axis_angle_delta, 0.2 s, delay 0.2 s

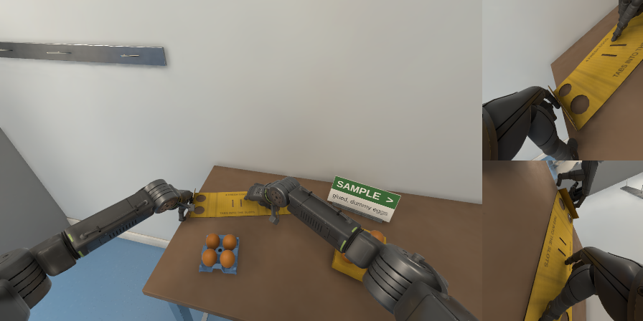R 663 1 9, 44 -12 -89, 34 94 4, 61, tips 12 -11 103, 13 89 104, 5 37 62, -9 33 55, -18 33 50. L 601 242 8, 3 -2 -100, -100 2 -3, 38, tips 12 -4 96, 11 -74 97, 5 -37 62, -8 -34 55, -18 -33 50. Base. Camera 135 8 570, 81 8 -58, 10 -100 0

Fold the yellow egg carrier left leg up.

right position: -0.1 0.1 -1.8; rotation: -0.45 0.89 -0.02 1.2; gripper: 4.7; thumb: 1.8 1.9 0.3; index: 0.7 -1.4 0.4; middle: 0.0 0.0 0.1; ring: 0.0 0.0 0.0; little: 0.0 0.0 0.0
left position: 0.5 -0.1 2.2; rotation: -0.38 -0.36 -0.85 19.4; gripper: 3.9; thumb: 0.0 0.0 0.0; index: 0.2 -0.1 0.0; middle: 0.0 0.0 0.0; ring: 0.0 0.1 0.0; little: 0.0 0.0 0.0
base: 0.0 0.0 0.0
